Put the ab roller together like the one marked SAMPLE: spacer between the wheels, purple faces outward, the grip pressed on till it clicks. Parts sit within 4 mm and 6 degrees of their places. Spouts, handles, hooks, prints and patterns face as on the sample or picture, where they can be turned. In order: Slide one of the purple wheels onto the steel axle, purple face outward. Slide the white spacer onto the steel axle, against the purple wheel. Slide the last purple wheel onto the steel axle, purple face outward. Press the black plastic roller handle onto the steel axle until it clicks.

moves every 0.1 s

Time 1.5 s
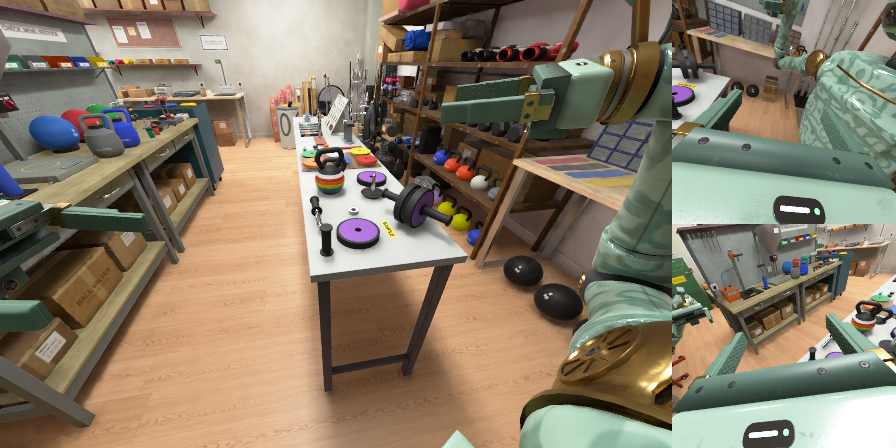C534 R539512337415516550549492587110e609572309 L450537291599514509510495401110e388574229 E467534

hold
E510503
E535510
E569520
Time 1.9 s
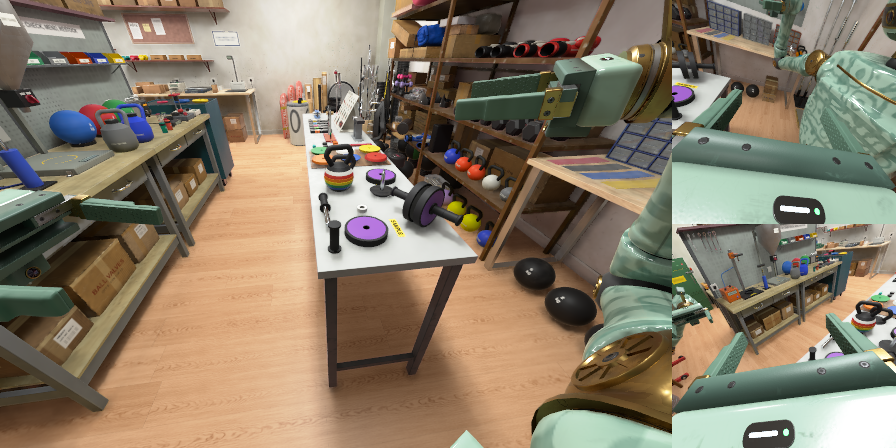C535 R546512334418516555555492583110e614571301 L455537294599514503503494400110e388573237 E471536

E600528
E615532
E611531
E586524
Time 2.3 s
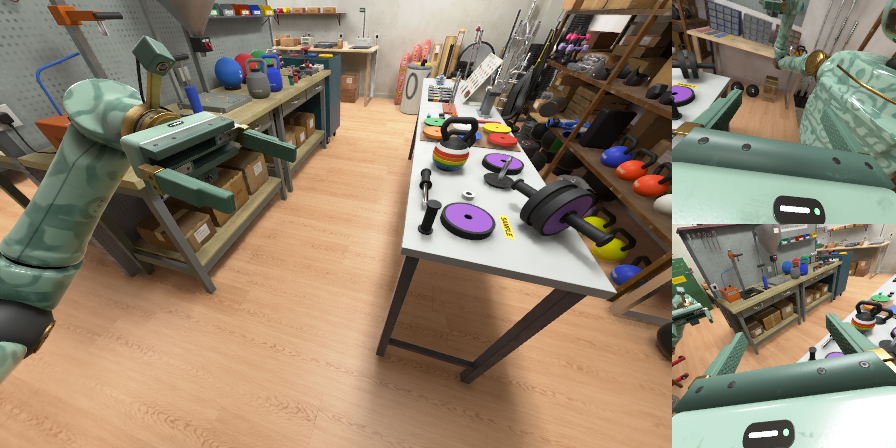C543 R588509306451516586586492551110e634569246 L488534309590514459460494409110e403571287 E497543

hold
hold
hold
hold
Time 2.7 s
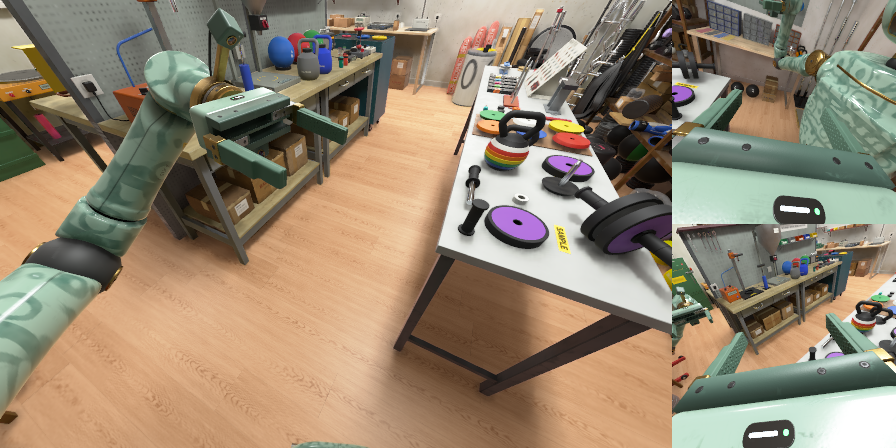C545 R596508295462516591591492540110e635568230 L498534311585514448449494414110e410570299 E504545

hold
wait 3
B501501499
B502502498
B503503497
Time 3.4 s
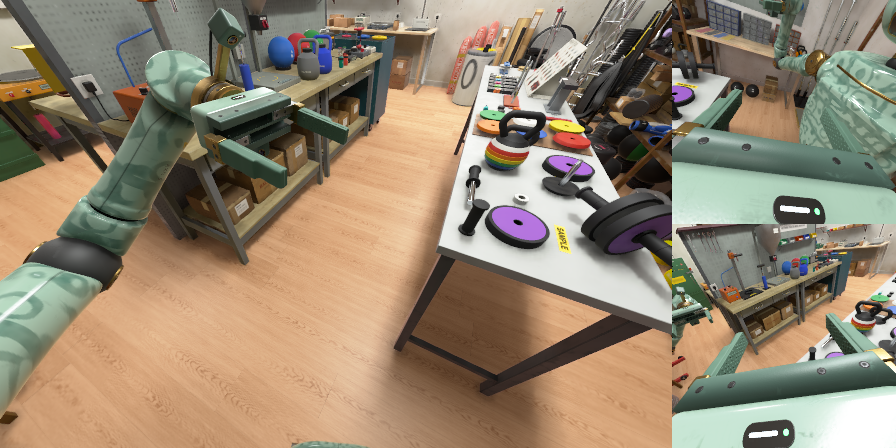C545 R596508295462516591591492540110e635568230 L498534311584514448449494414110e410570299 E504545

B503504496
B504505495
B505506494
B507507493
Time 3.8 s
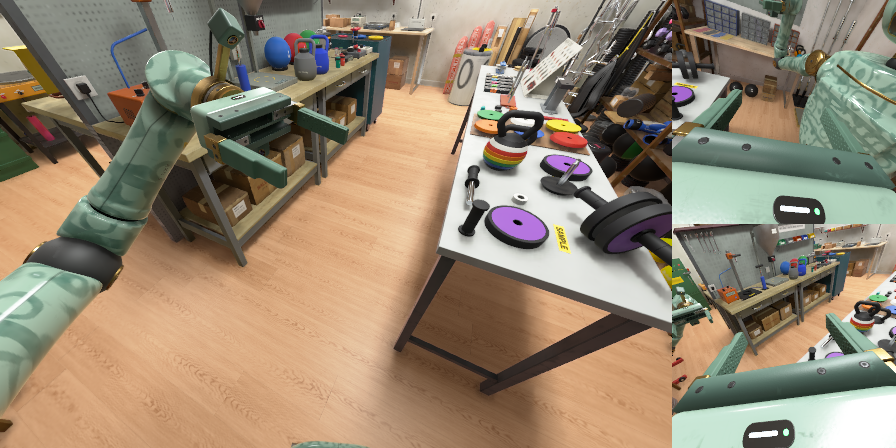C545 R596508295462516591591492540110e635568230 L498534311584514448449495414110e410570298 E504545

R500500500 L500500500 B508508491
B509509490
B509510489
B510511488
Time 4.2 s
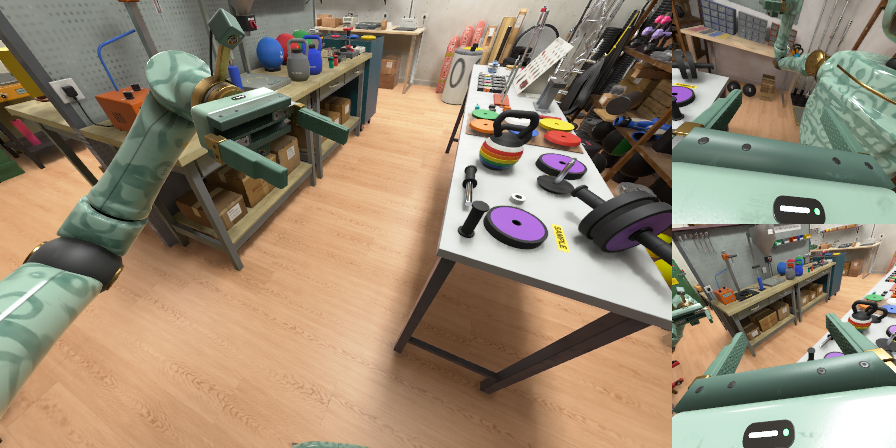C545 R596508295462516591591492540110e636568230 L498534311584514448449494414110e410570298 E504545

B511512487
B512513486
B513515485
B514516484
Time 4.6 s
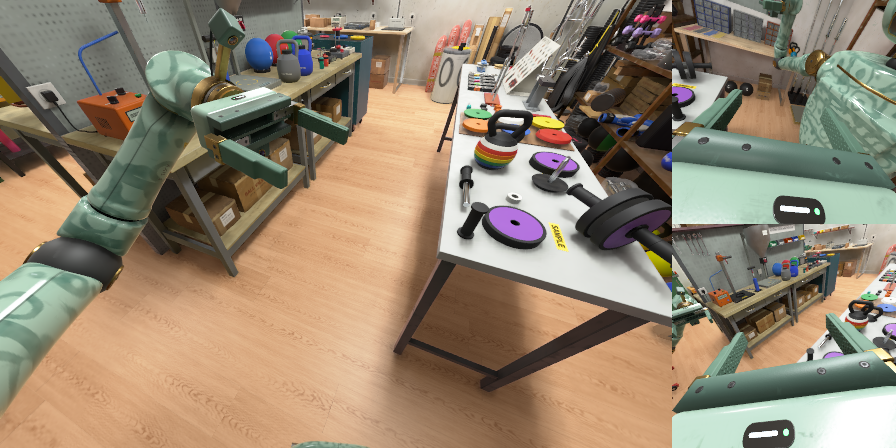C545 R596508295462516591591492540110e636568230 L498534311584514448449494414110e411570298 E504545

B515516483
B516517482
B517518481
B518519480
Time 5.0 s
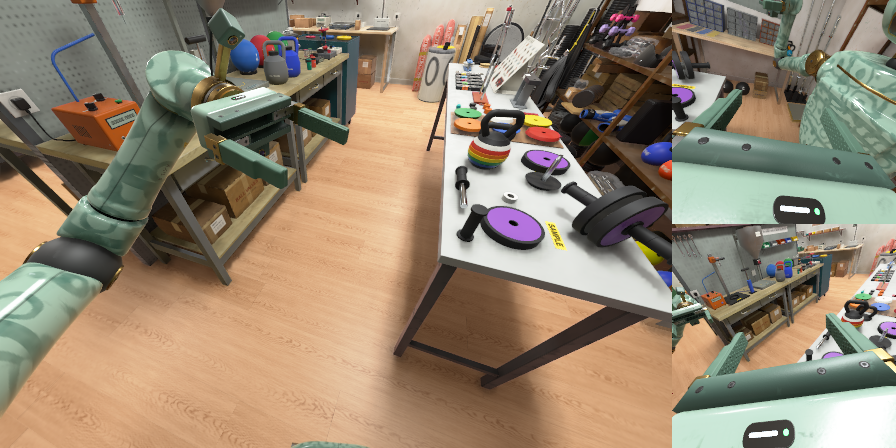C545 R596508295462516591591492540110e636568230 L498534311584514448449494414110e411570297 E504545

B519519479
B519520478
B520522477
B521523476
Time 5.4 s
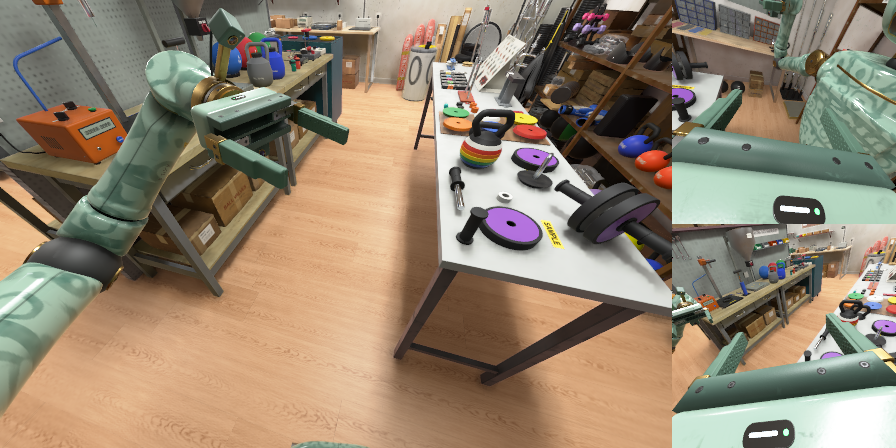C545 R596508295462516591591492540110e636568230 L498534311584514448448494414110e411570297 E504545

B522523476
B523524475
B524525474
B524526472
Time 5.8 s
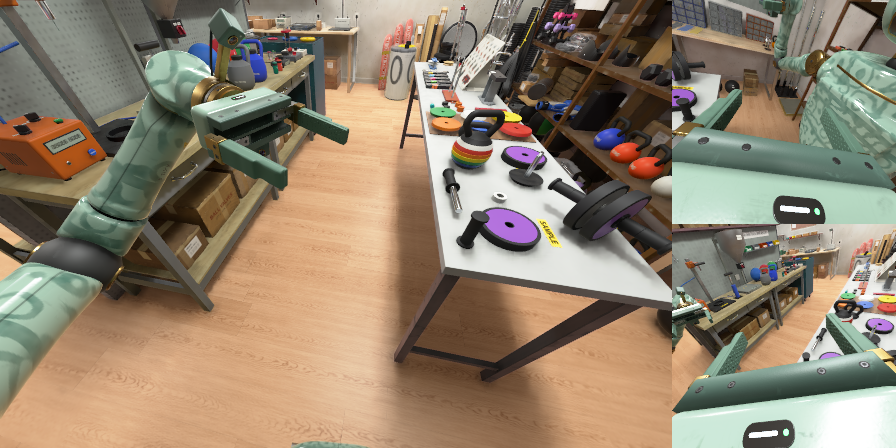C545 R596508295462516591591492540110e636568230 L498534311584514448448494414110e411570297 E504545

B525526472
B526527471
B526527471
B527528470
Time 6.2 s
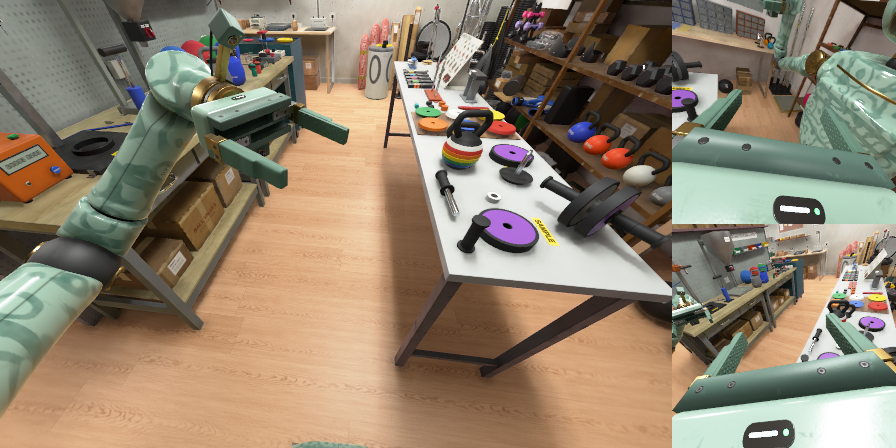C545 R596508295462516591591492540110e636568230 L498534311584514448448494414110e411570296 E504545

B528529469
B528530468
B528530467
B530531467
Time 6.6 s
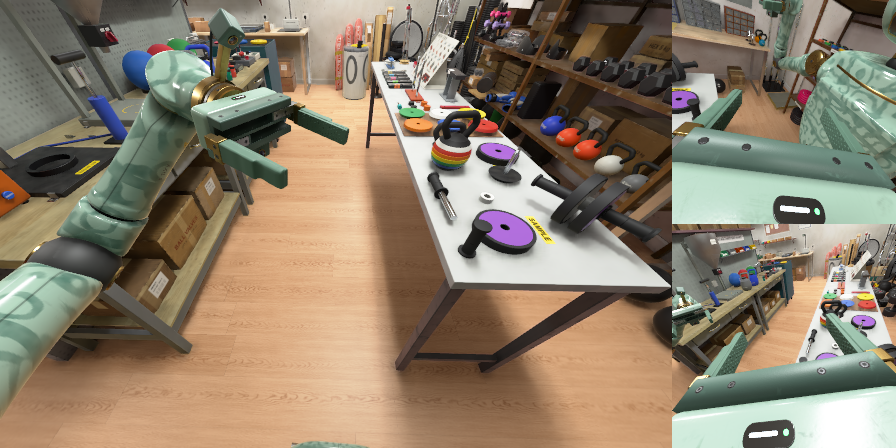C545 R596508295462516591591492540110e636568230 L498534311584514448448494414110e411570296 E504545

B530531467
B531532466
B531532465
B532533465
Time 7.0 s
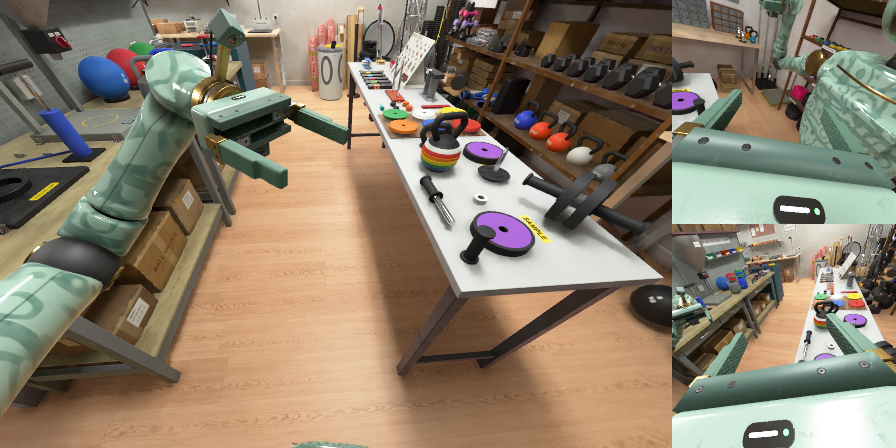C545 R596508295462516591591492540110e637568230 L498534311584514448448494414110e411570296 E504545

B532534464
B532534463
B533534463
B533534463
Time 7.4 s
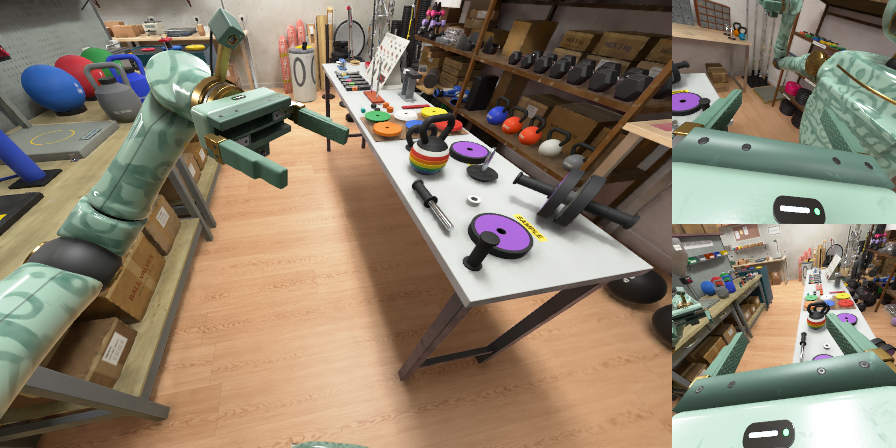C545 R596508295462516591591492540110e637568230 L498534311584514448448495414110e411570296 E504545

B534534463
B534535463
B534535462
B534536462
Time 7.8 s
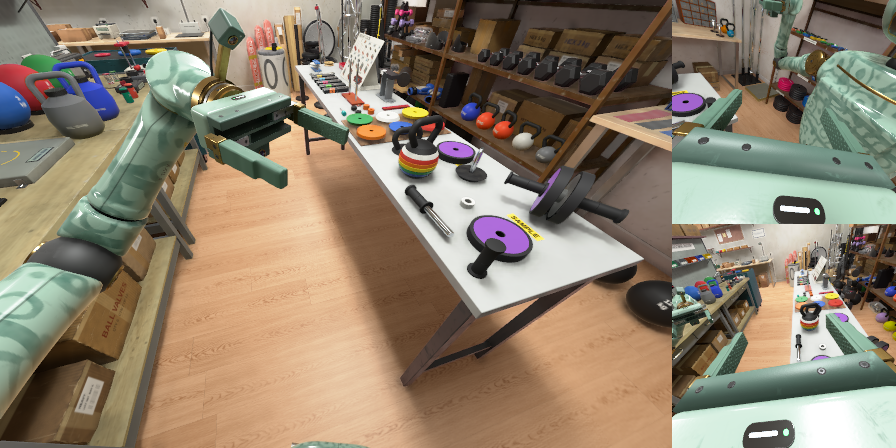C545 R596508295462516591591492540110e637568230 L498534311584514448448494414110e411570296 E504545

B535536461
B535536461
B535536461
B535536461
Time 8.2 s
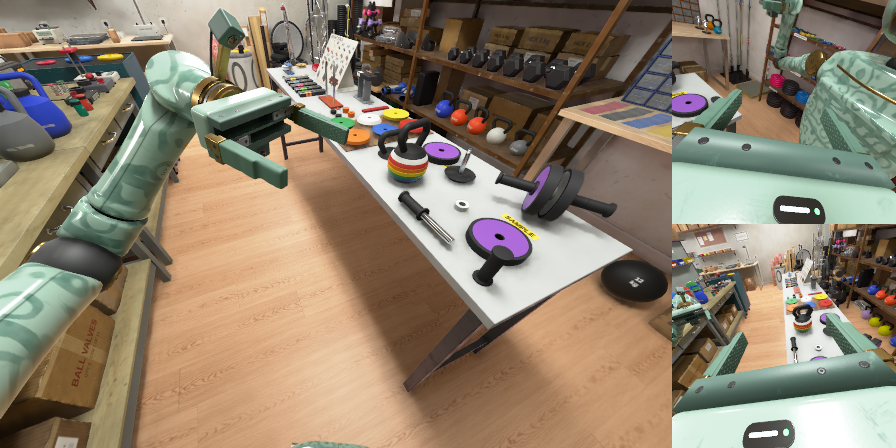C545 R596508295462516591591492540110e637568230 L498534311584514448448494414110e411570296 E504545

B535536461
B535537460
B535537461
B536537461
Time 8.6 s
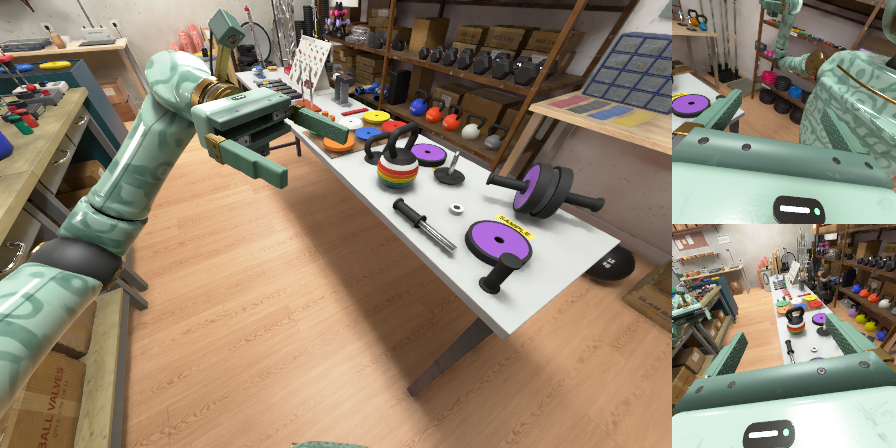C545 R596508295462516591591492540110e637568230 L498534311584514448448494414110e411570296 E504545

B536536461
B536536460
B535536460
B535537460
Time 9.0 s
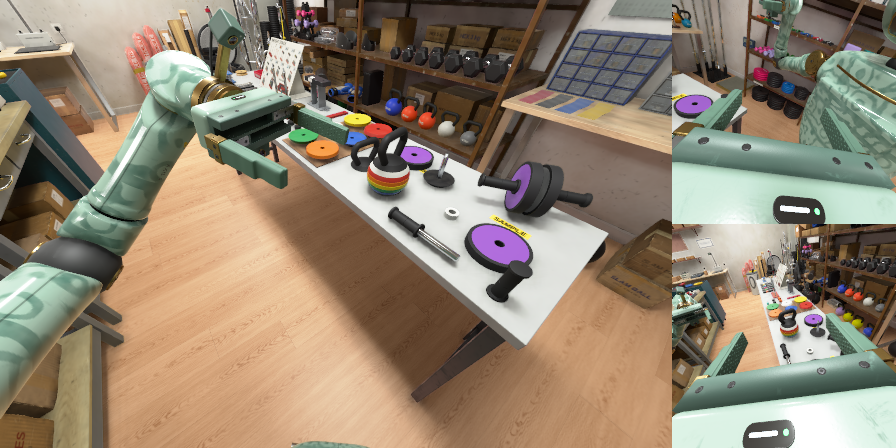C545 R596508295462516591591492540110e637568230 L498534311584514448448494414110e411570296 E504545

B535537461
B535536461
B535536461
B535536462
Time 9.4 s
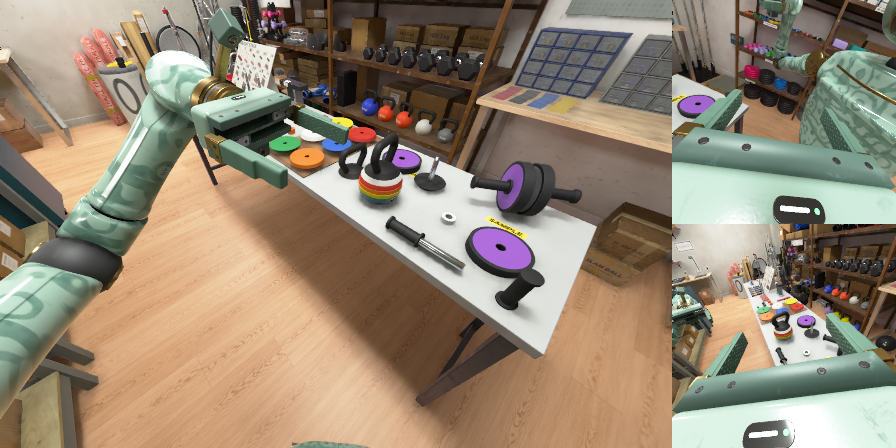C545 R596508295462516591591492540110e637568230 L498534311584514448448494414110e411570296 E504545

B535536462
B534535462
B534535462
B533535463
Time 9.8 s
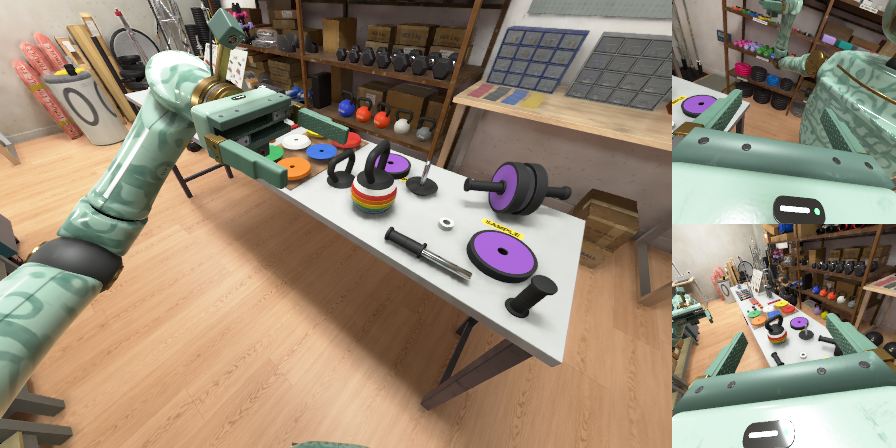C545 R596508295462516591591492540110e637568230 L498534311584514448448494414110e411570296 E504545

B533534463
R499499500 B533534463
B532533464
B532533464
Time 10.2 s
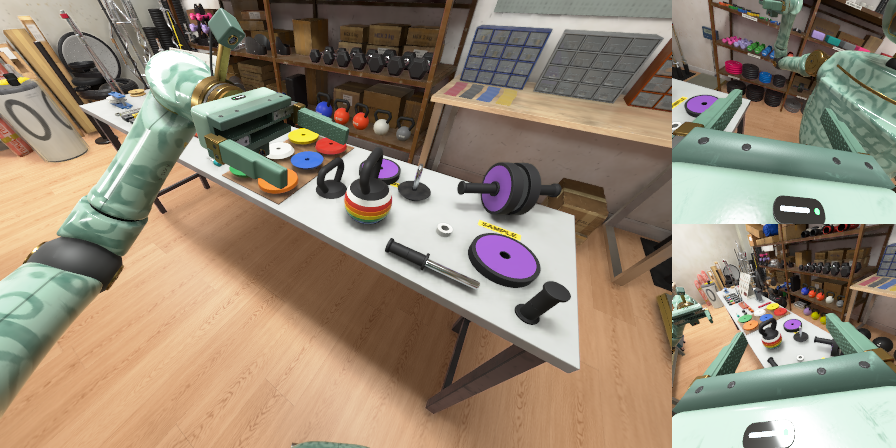C545 R596508295462516591591492540110e637568230 L498534311584514448448494414110e411570296 E504545

B531532465
B531533466
B530532466
B530531466
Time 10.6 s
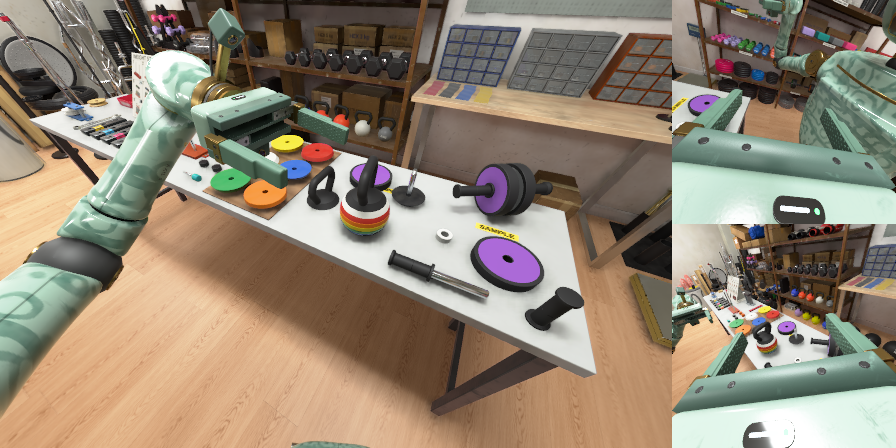C545 R596508295462516591591492540110e637568230 L498534311584514448448494414110e411570296 E504545

B530531467
B529530468
B528529469
B527529469
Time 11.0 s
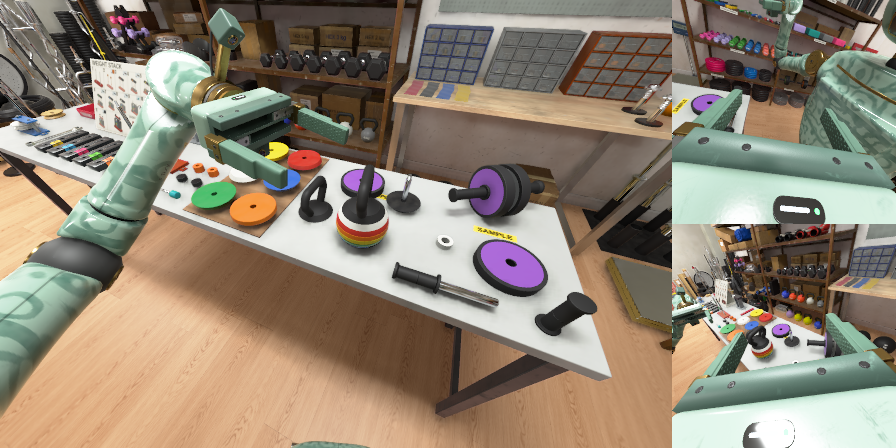C545 R596508295462516591591492540110e637568230 L498534311584514448448494414110e411570296 E504545

B527529470
B526528470
B526526472
B525525473
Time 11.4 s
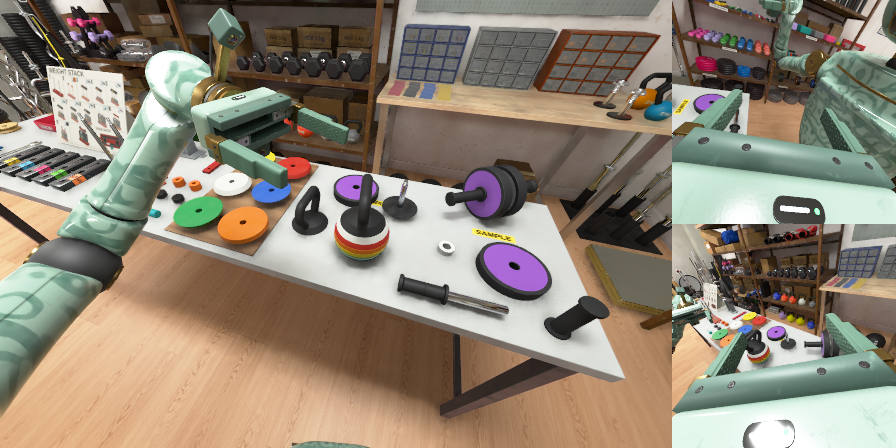C545 R596508295462516591591492540110e636568230 L498534311584514448448494414110e411570297 E504545

B524525473
B523525473
L499499499 B522524474
B522523476
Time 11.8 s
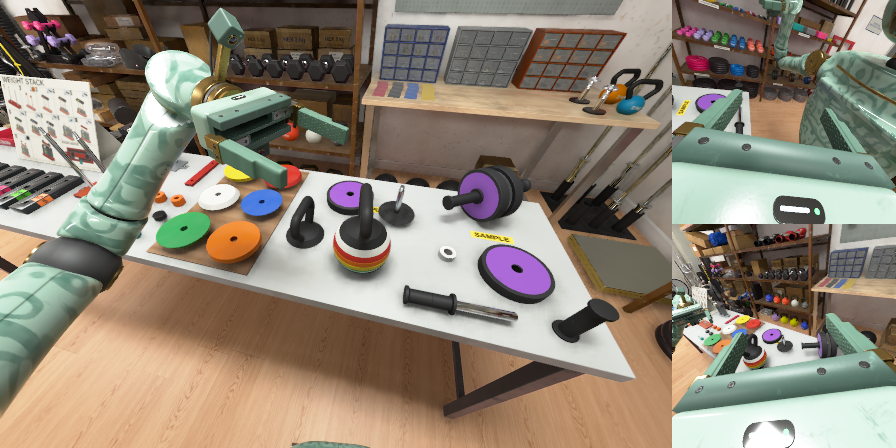C545 R596508295462516591591492540110e636568230 L498534311584513448448494414110e411570297 E504545

B521522477
B520521477
B519520478
B518520480
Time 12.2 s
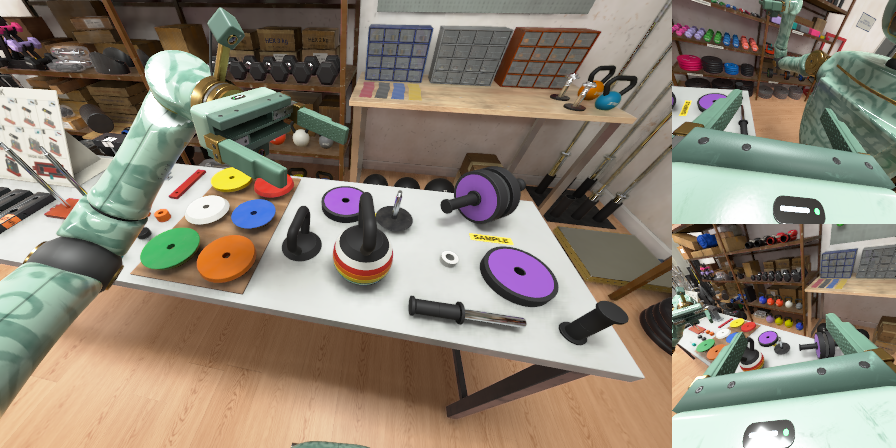C545 R596508295462516591591492540110e636568230 L498534311584514448448494414110e411570297 E504545

B517519481
B517518481
B516517482
B515516483
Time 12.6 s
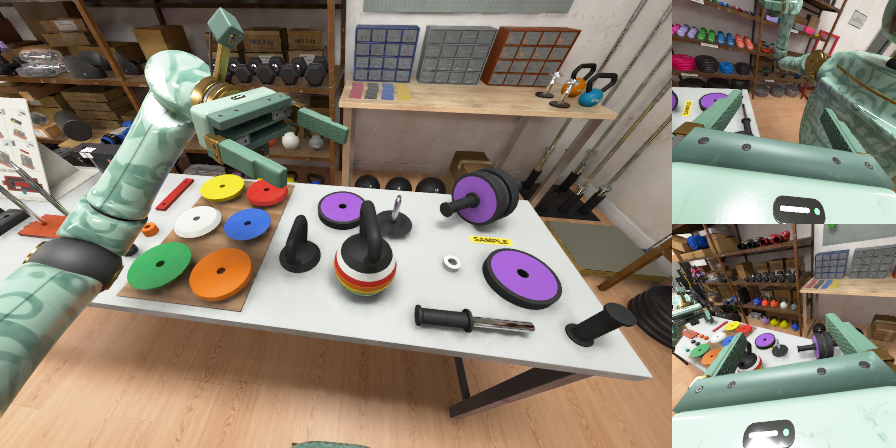C545 R596508295462516591591492540110e636568230 L498534311584514448448494414110e411570297 E504545

B514515484
B513514485
B512513487
B511512488
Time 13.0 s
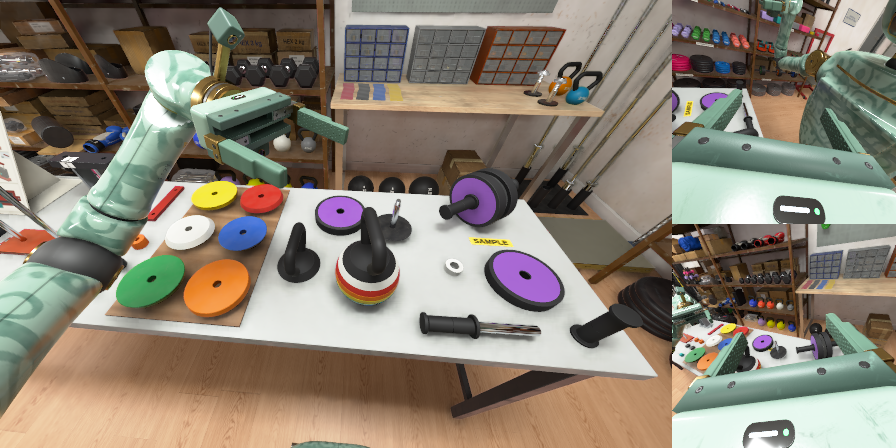C545 R596508295462516591591492540110e636568230 L498534311584514448448494414110e411570298 E504545

B510511488
B509510489
B508509491
B507508492
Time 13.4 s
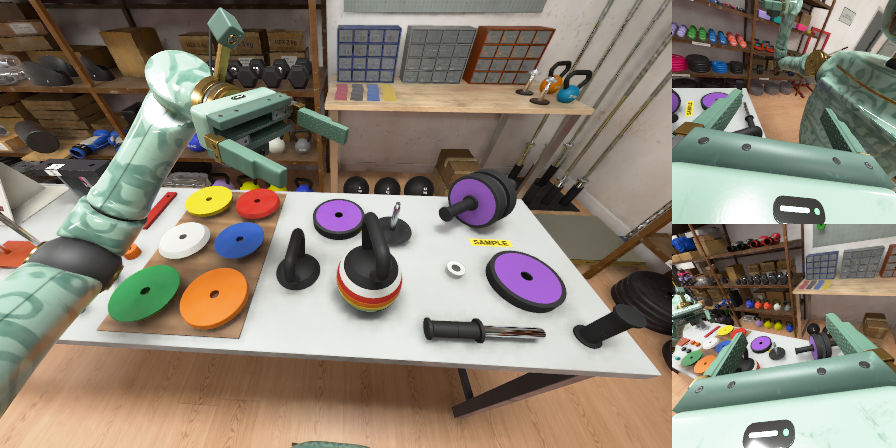C545 R596508295462516591591492540110e636568230 L498534311584514448448494414110e410570298 E504545

B506506493
B505505494
B504505495
B504504496
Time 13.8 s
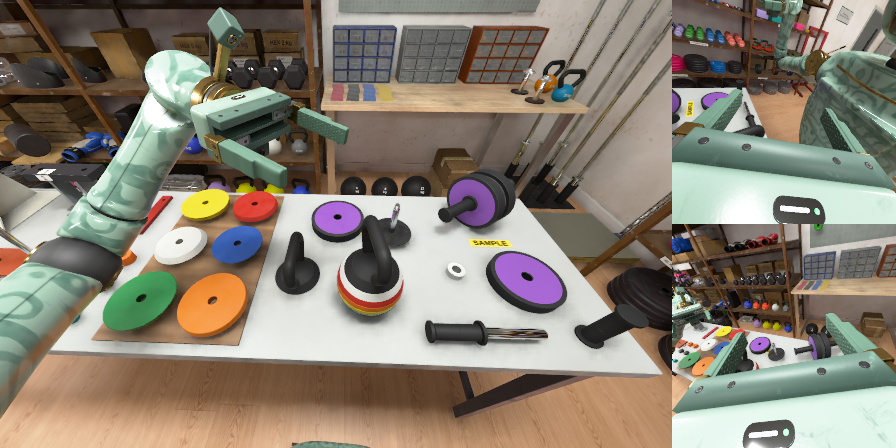C545 R596508295462516591591492540110e635568230 L498534311584514448449494414110e410570298 E504545

B503503497
hold
hold
hold
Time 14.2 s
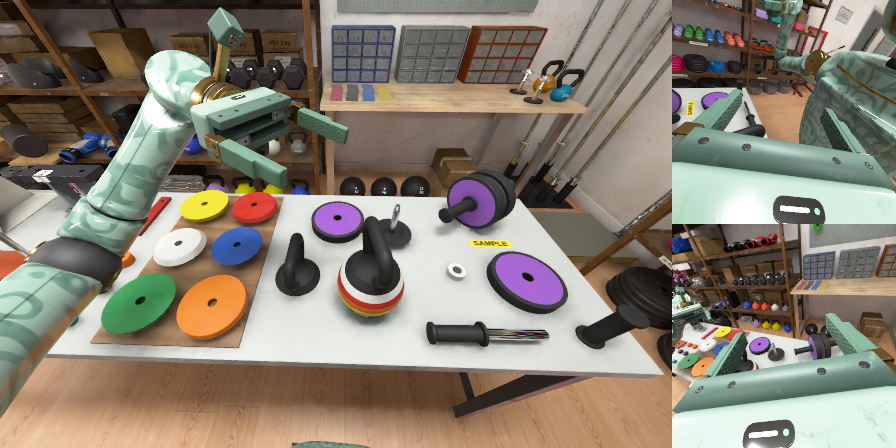C545 R596508295462516591591492540110e635568230 L498534311584514448448494414110e410570299 E504545

R500501500 L500501500
R500508501e500507500 L500508501e497505501
R500517502e501515500 L500517501e494513503
R500524502499500500500e501523502 L500524501499500500500e493521504
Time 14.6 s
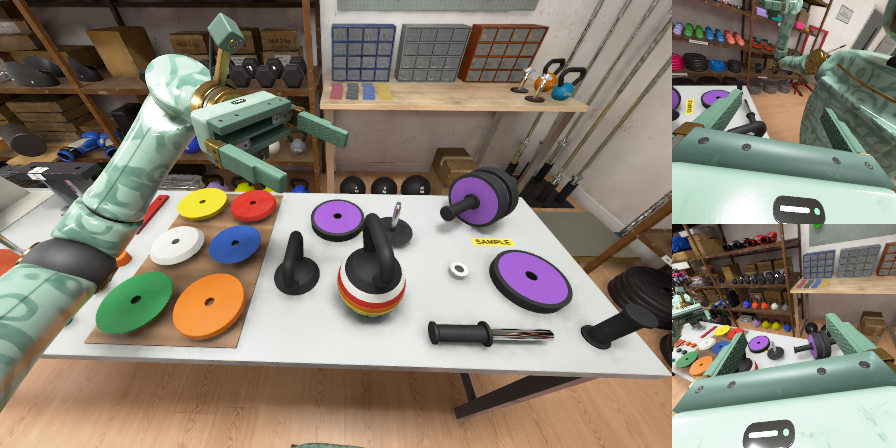C545 R596509294462516591591492540110e635567228 L498535310585514448449494414110e409569298 E504545

R500527501e499526503 L500527501e494524504
R500524499e499526504 L499524500e495523504
R499520498e500522504 L500520498e496521505
R499515498e502518504 L500516498e497519506
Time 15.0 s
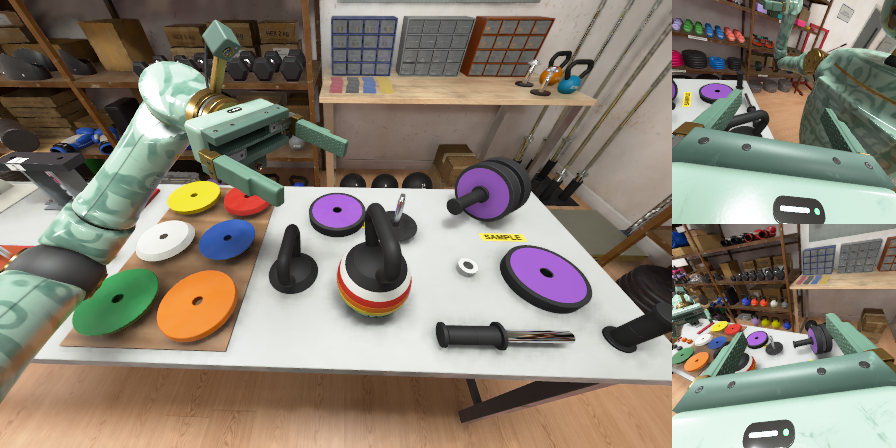C545 R596510290462517591591493540110e634569225 L497535306585513448449494414110e406569295 E504545

R499509498501500500500e503511504 L500509498501500500500e498514507
R500502497 L499502498e498505505
hold
hold
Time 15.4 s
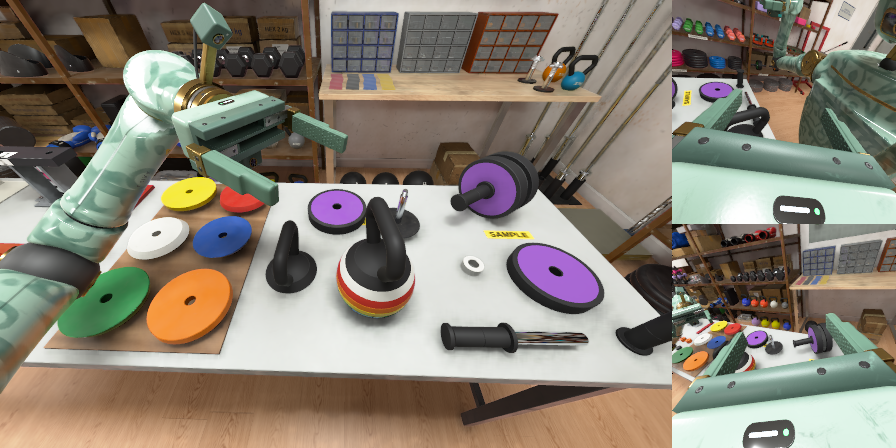C545 R596507287462516591592492540110e635567225 L497533303585514448449495414110e405569295 E504545

hold
R500501501500499500497 L500501500500500500497
R499499503499498502500 L500501502500500501500
R498497505498495504500 L499502504501500502500
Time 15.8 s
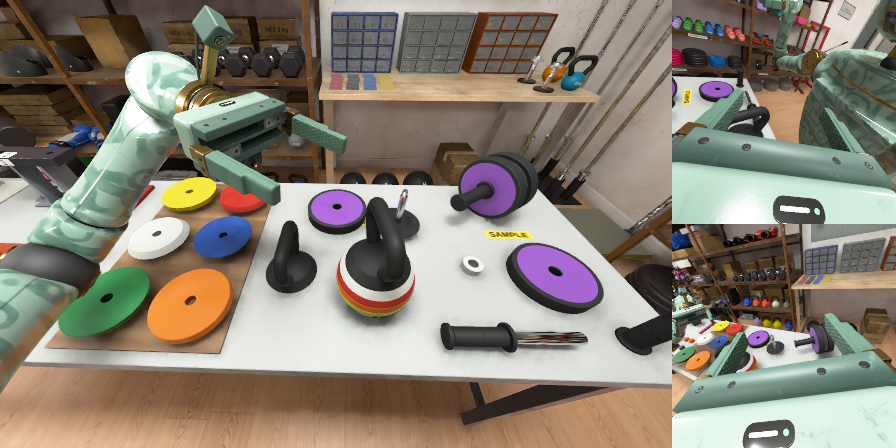C545 R596507288460516590591494542107e635568225 L497533304584514448449494414107e405569295 E504545

R496494509497491507500 L498504508502499503500
R496492514496488509500 L497506512502498504500
R495491516496486511500 L496507514503498505500
R494491516496485512500 L496507515503498506500
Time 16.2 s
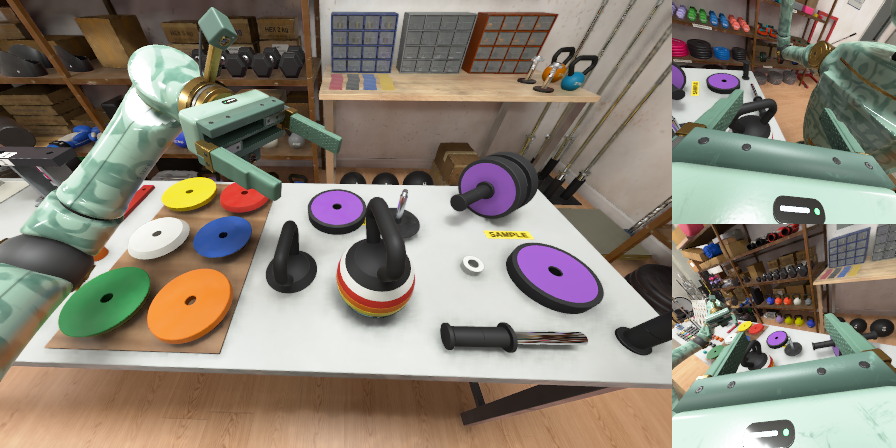C545 R594504294442514580582509557107e636564227 L496536309584521451451494413107e405566296 E504545

R494490516495485512500 L496508515503498506500
R495490516495485512500 L496508515503498506500
R495489516495484512500 L496508515503498506500
R494489516496484512500 L496507515503498506500
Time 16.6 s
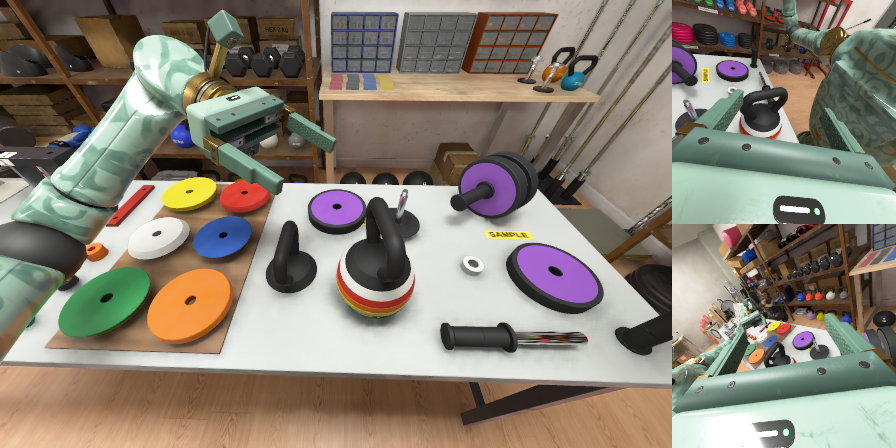C545 R591500301424508564564527573107e638559229 L494539315583531454454494412107e404561297 E504545

R495489516496485512500 L496507516503498506500
R495489515495485512500 L496507515503498506500
R495489515495485512500 L496507515503498506500
R496490516495486512500e501481511 L496508514504498506500
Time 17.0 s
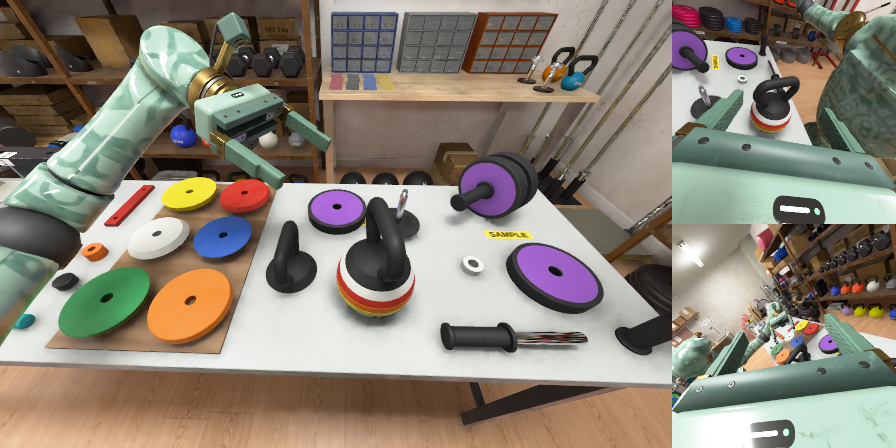C545 R589496307411498545541541582107e639550231 L492543322582539458457493410107e404557299 E504545

R495494517495490513500 L496508514504498506500
R490499519493494513500 L496508514503497506500
R484507522491501513500 L496508513503498506500
R481513523490506513500 L496508513503498506500
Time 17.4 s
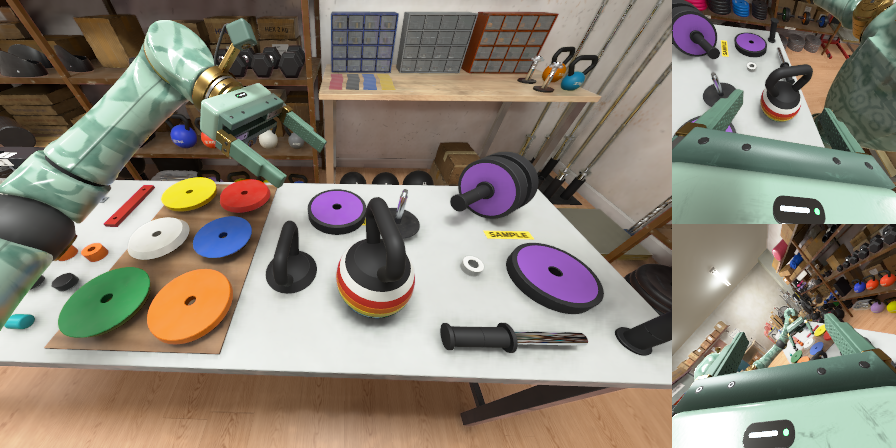C545 R584497316410486542528556578107e638551238 L491546328579548462460494409107e405553299 E504545

R480516523489509513500 L496508513503498506500
R480518524488510514500 L497508513503498506500
R479518524488510514500 L496509513503498506500
R479518525488510513500 L496508513503498506500
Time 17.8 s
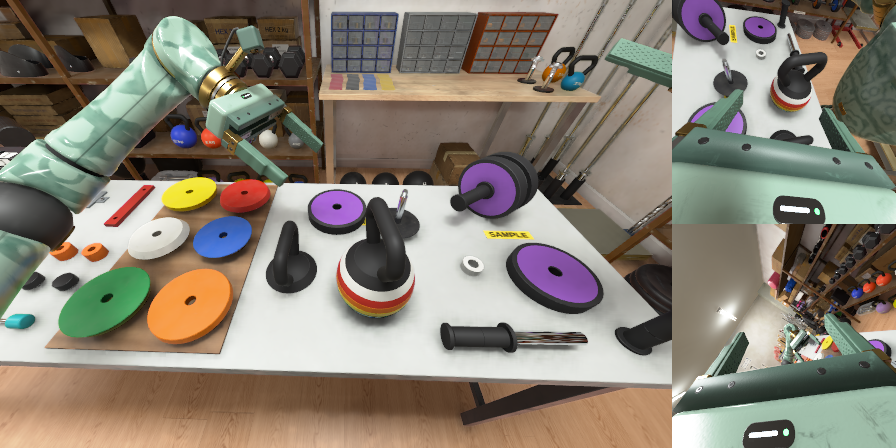C545 R576504326421478556524573563107e637556237 L489550333575556466463494407107e406550301 E504545

R479518524489511513500 L496508513503498506500
R480518523489511512500 L496507513504498506500
R484515518491508510500 L497506510503498505500
R489511514493506508500 L497504508502498504500
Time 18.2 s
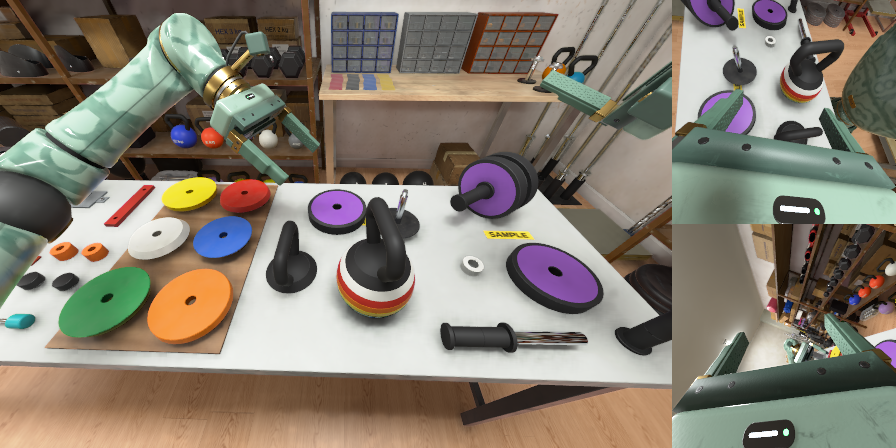C545 R569511335432475569519585549107e638553238 L488553339572563471466496406107e407546302 E504545

R490510512494505507500 L498504506501499503500
R490509510494505506500 L498504506502499503500
R490507509495505506500 L498504506502499502500
R493507508495504505500 L498503505502499502500
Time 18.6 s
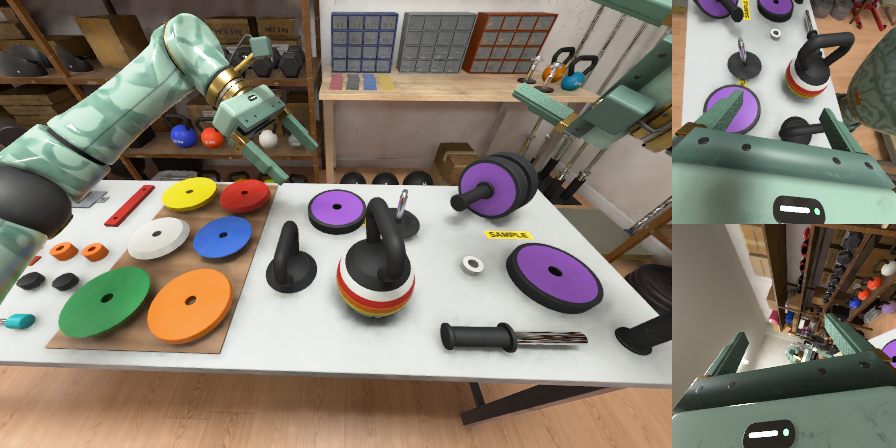C545 R564514340440474576514590542107e638545240 L487555341570566473467496406107e408545302 E504545

R494509509495504505500 L498503505501499502500
R494510510495504505500 L499503505501499503500
R493509510495505505500 L498503506501499503500
R488512514493506507500 L497505508502499503500
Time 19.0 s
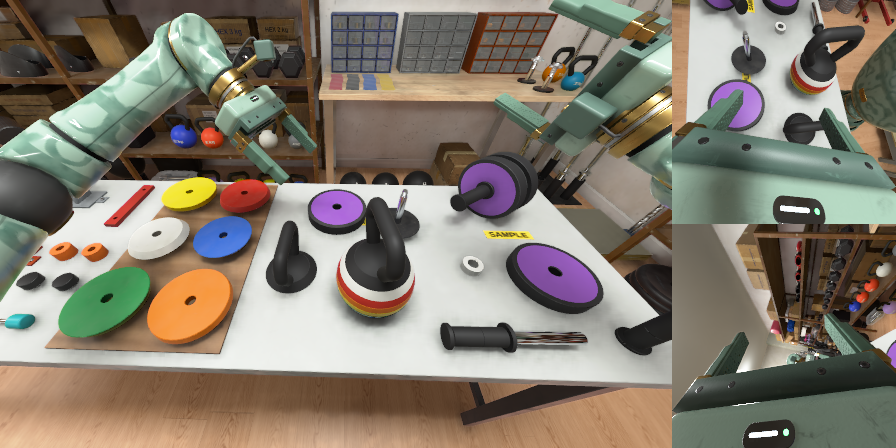C545 R562518344447476581509594534107e637540243 L486556344567570475468496405107e409544303 E504545

R483516519490508511500 L496508512503498504500
R481520522488509512500 L496510514503498506500
R481521522487510511500 L496510515503498506500
R482521517486509508500 L495510515503498506500
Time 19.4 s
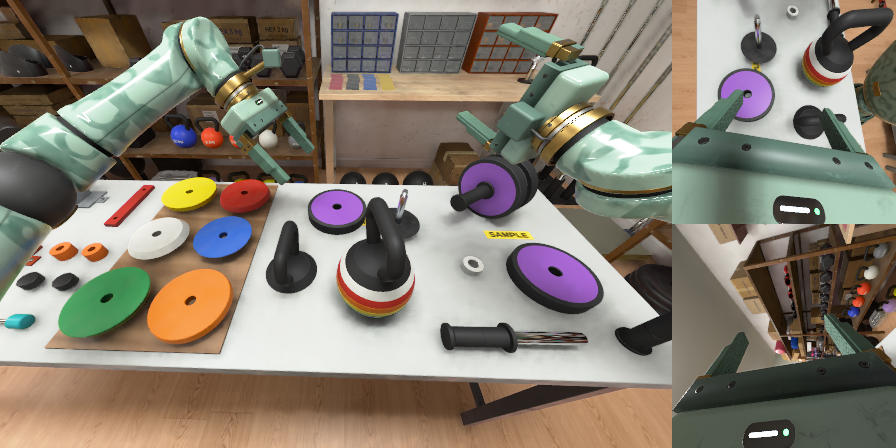C545 R554526353461483591497598517107e633538256 L484561350562575480471498404107e411542304 E504545

R482521512483508505500 L495510515503498506500
R483521508481506502500 L495510515503498506500
R484521505481505500500 L495510514503498506500
R485521504480504499500e485479518 L495510515504498506500
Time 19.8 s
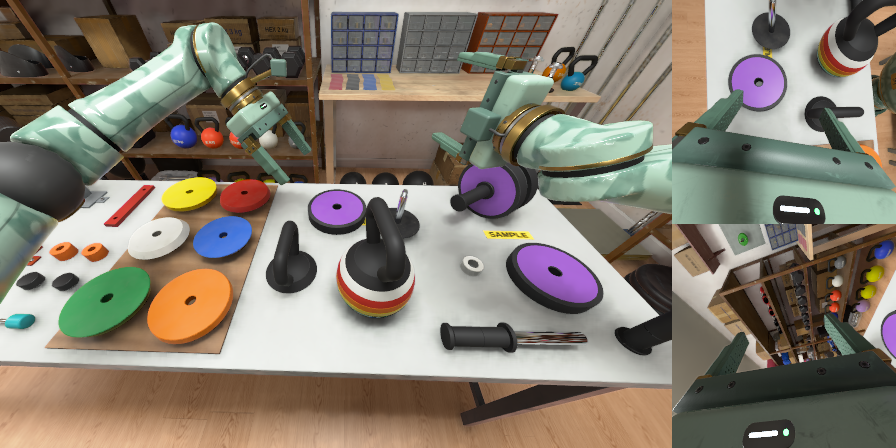C545 R547535356469507595495600491107e627533266 L482565356556581484474499404107e414540305 E504545

R484521504480504499500e482477519 L496510515504498506500
R484520504480505498500 L495511515503498506500
R484521503480505498500 L495510515503498506500
R485521502479504499500 L495511514503498506500
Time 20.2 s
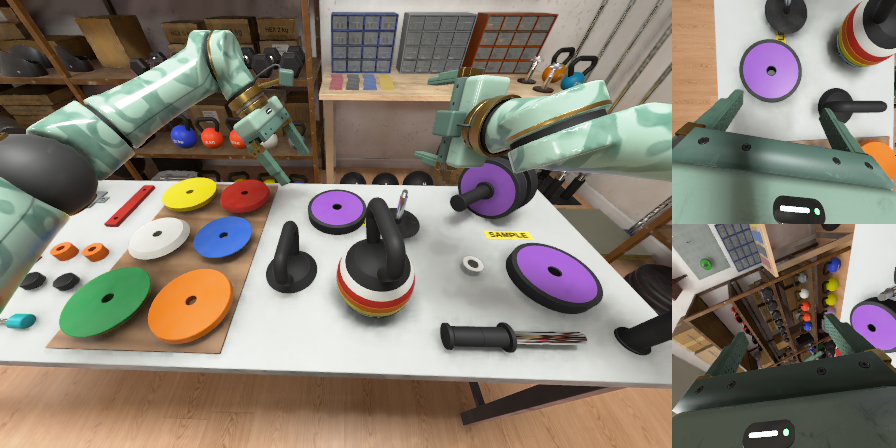C545 R541544358476534591496593464107e619525274 L480570363549586489476502403107e418538306 E504545

R485521502480504500500 L496510514503498505500
R484520502480504499500 L498511511503498504500
R484521501480505499500 L500512508502498503500
R484520501480505499500 L502515505501499503500
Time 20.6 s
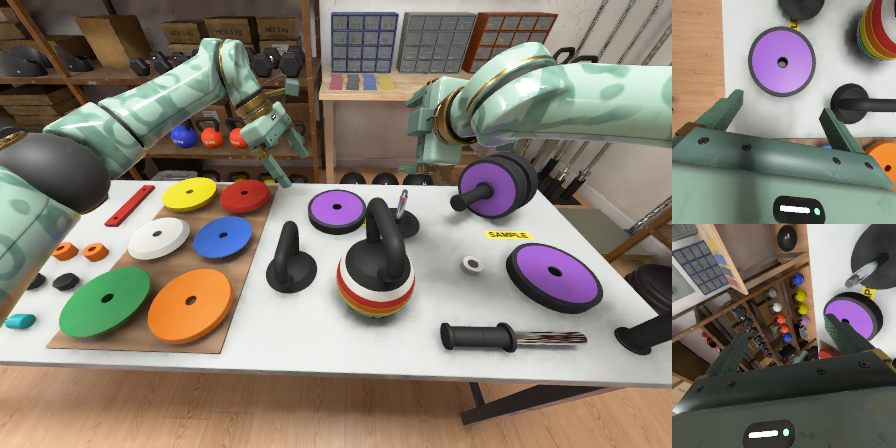C545 R534553359482559579494579439107e610518281 L480575367545589493478503402107e422538307 E504545

R484520501480504499500 L504515503
R484519501480504499500 L505515502501500501500
R484519500480504499500 L504514502501499501500
R484519500480504498500 L504514502501499501500
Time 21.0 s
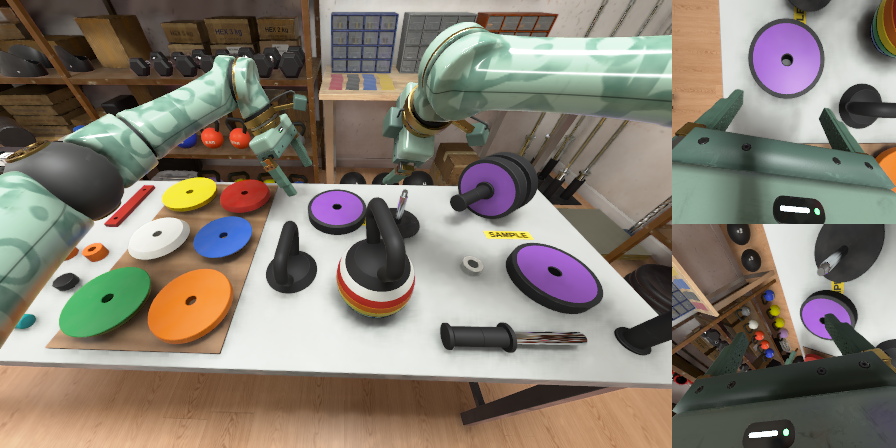C545 R528561360488579560491559420107e598515288 L481582368543590494479504402107e424541308 E504545

R485519500480505498500 L505514502501499501500
R485519499480505499500 L505515502501500502500
R485519499481504499500 L504514502
R487524500481504499500 L503510502501500501500
